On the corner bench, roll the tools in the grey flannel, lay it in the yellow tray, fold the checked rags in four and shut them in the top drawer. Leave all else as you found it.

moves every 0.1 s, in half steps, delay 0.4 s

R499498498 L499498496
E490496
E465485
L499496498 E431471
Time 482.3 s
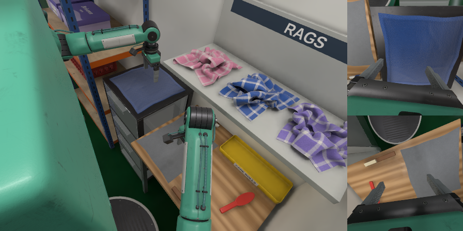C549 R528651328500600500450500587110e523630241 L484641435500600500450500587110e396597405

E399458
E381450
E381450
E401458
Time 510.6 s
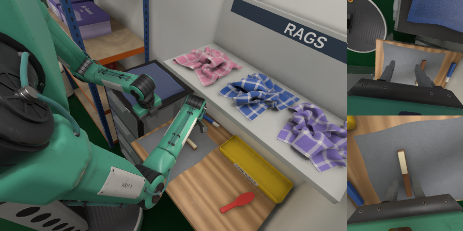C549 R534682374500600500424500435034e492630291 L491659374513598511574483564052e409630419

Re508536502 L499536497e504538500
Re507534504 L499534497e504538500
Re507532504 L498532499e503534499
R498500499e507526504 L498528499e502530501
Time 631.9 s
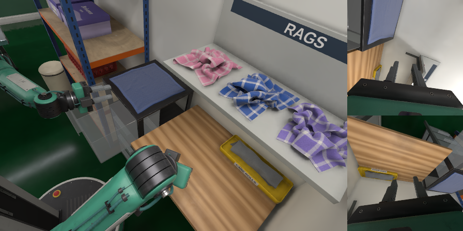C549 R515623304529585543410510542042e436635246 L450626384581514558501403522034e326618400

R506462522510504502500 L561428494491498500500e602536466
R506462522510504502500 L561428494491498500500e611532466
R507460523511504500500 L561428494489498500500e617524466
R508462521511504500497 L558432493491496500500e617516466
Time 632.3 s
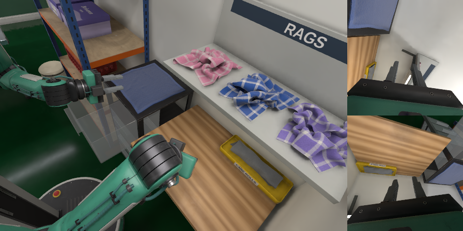C549 R517617308530583548411507544037e440634252 L462614384579518558501404528034e342628394

R505470518 L546444494494498499500
R501478512504502500500 L532460497496498500500
L514478497
R497494501 L501492498498500499500
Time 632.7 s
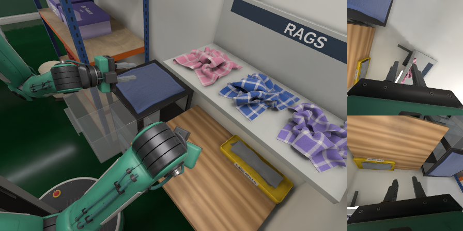C549 R519608314531579553412502547037e444632259 L477597383578523559500406535034e364634387

L496498498
hold
hold
hold
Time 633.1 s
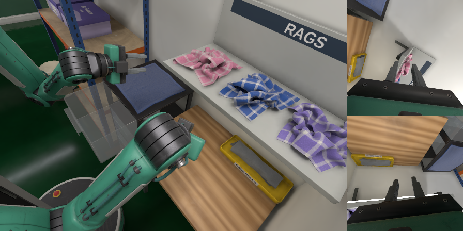C549 R520603317532577556413500549034e446631262 L484589382577525559500408539034e380635382

hold
hold
R497498497 L496498498
R498500495
L496498498
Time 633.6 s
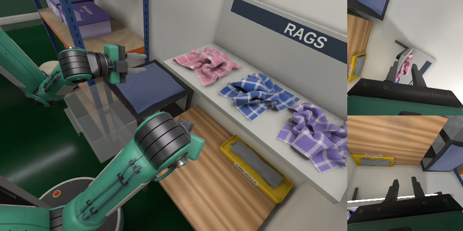C549 R520603317532577556413500549034e447631262 L484589382577525559500408539034e379635383

hold
hold
hold
L499498497
L506496492496502498500e512498507
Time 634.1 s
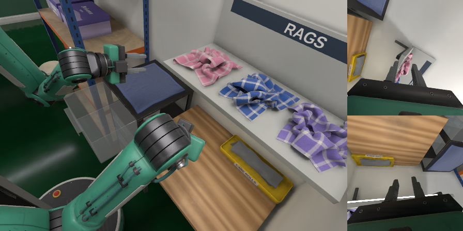C549 R520604316532577556413500549034e446631262 L484589382577525559500408539034e379635383

L516494488491506496500e522494519
L525494483487510494500e530490531
L532494477484512493500e538486538
L539494471480514491500e546480544
L543492466475514493500e554474552
L544492465472516494500e560464561
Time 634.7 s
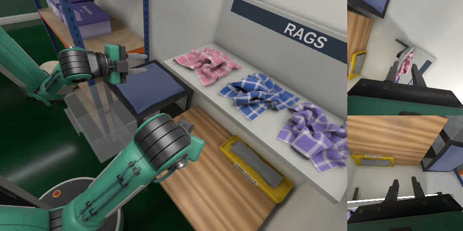C549 R520604316532577556413500549034e446631262 L486588380578526556500409542034e381634384

R498498499 L545492463469516497500e564456567
L543494466465514500500e567448571
L541492470463512504500e568438574
L538494477464510508500e565430576
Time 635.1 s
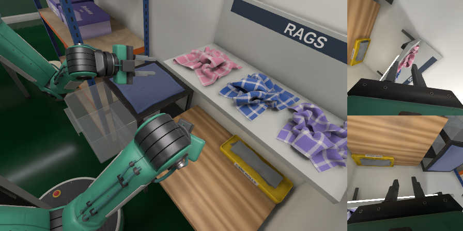C549 R520604316532577556413500549034e447631262 L493587376584528547499415552034e390631393

L533494484465506511500e562422577
L527494494463502514500e559414576
L518492504464496517500e551408573
L514490513465490520500e544404569
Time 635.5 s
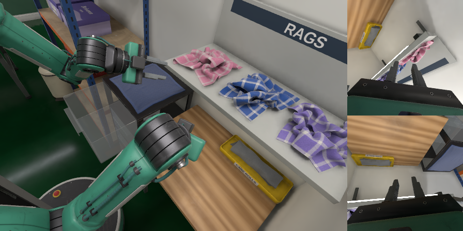C549 R521604316532577556413500549034e446631262 L504586368588537529505432573034e404620407

L508486521467486521500e537400564
L502484529469482521500e528400560
L496480533471478520500e521404553
L493476536471474520500e515408546
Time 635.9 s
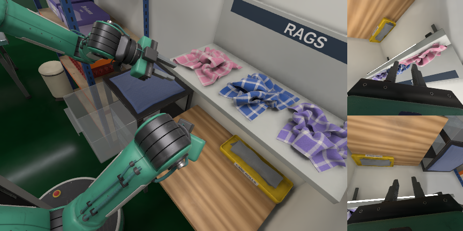C549 R521604316532577556413500549034e447631262 L510585367584551517510453588034e416603422

L488474536474474519500e508414541
L487474536478474516500e502420536
L484472532481474514500e498430530
L485474530484476512500e496438524
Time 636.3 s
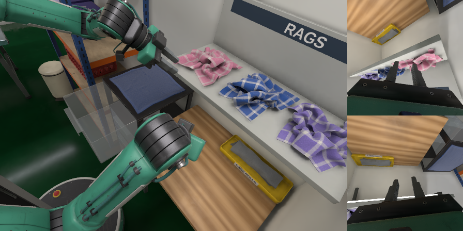C549 R521604316532577556413500549034e446631262 L511582372574566514503475597034e422583434

L485476524484480511500e496448518
L488480519488484508500e497462512
L490484513491488505500e496474509
L492490508496492505500e501484503
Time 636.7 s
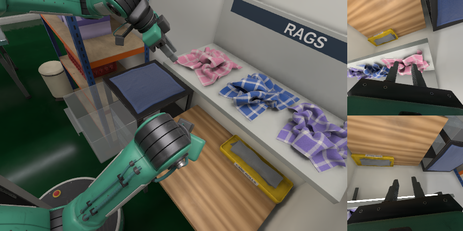C549 R520603316532577556413500549034e446631262 L509577380563576515486492599034e423566442

Le502492501
hold
hold
hold
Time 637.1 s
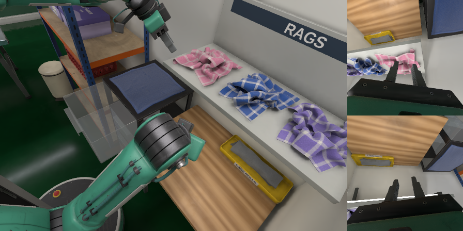C549 R520603316532577556413500549034e446631262 L507573385556581515474500597034e421558446

hold
hold
L498498495
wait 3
R498496499
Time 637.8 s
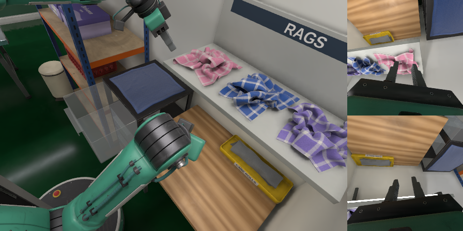C549 R520604316532577556413500549034e446631262 L506573385555582516473500596034e421557446

R499492506503498499500
R503482519503496497500e517494505
R504468535504494495500e534488502
R505454553505490493500e551480498
R503444567508488492500e565472496
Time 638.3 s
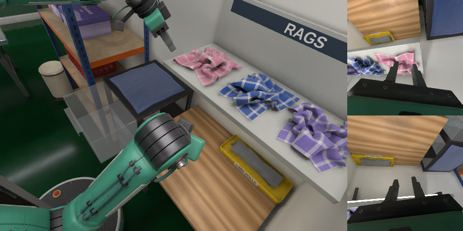C549 R520603316532577556413500549034e447631262 L506573385555582516473500596034e422557446

R499436578508484491500e575466493
R494432585508482491500e584456493
R489430589506482492500e591446492
R484436587504484495500e596436490
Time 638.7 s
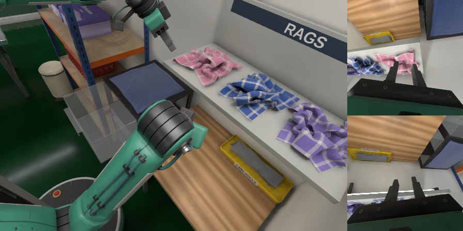C549 R522598324531574559411502545034e453628262 L506573385555582516473500596034e422557446

R481444583502484496500e599426484
R480452576499486497500e598418482
R482462566497488501500e592410479
R486476553494492504500e585404476
